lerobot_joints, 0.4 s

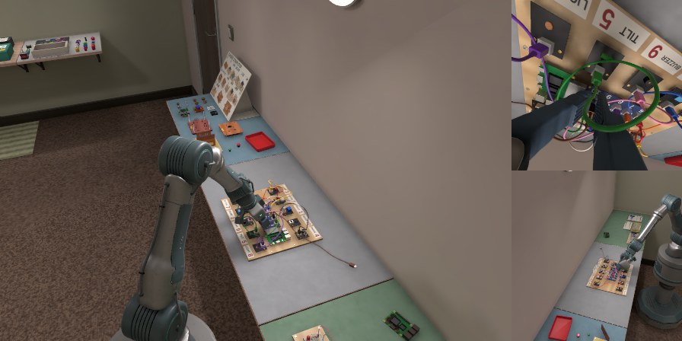R joints -24 29 114 -42 19 74, 588 193 43, 44 -4 -90, 18 98 5, 9. Torso joints 81. Base. Camera -148 -598 1063, 54 61 -58, 73 -68 -3
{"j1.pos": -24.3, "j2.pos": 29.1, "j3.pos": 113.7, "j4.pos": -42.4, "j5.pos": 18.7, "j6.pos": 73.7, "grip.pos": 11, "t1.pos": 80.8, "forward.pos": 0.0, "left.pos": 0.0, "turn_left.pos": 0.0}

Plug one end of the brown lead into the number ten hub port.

{"j1.pos": -24.3, "j2.pos": 29.5, "j3.pos": 113.8, "j4.pos": -43.6, "j5.pos": 18.3, "j6.pos": 75.0, "grip.pos": 8, "t1.pos": 80.8, "forward.pos": 0.0, "left.pos": -0.2, "turn_left.pos": 0.0}
